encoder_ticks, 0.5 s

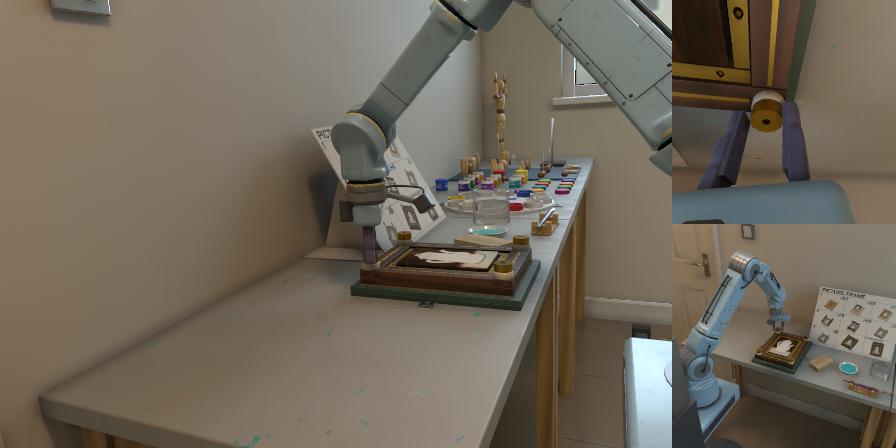R joints 25 34 17 104 -26 51 -35, 551 -114 67, 1 1 -100, -33 95 1, 32. Torso joints 397. Base. Camera 203 691 304, 44 -87 -20, -90 -43 -7
2337,2435,2241,3228,1751,2630,1654,32,397,0,0,2048

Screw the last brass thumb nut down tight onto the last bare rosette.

2477,2459,2417,3243,1593,2663,1025,32,397,0,0,2048
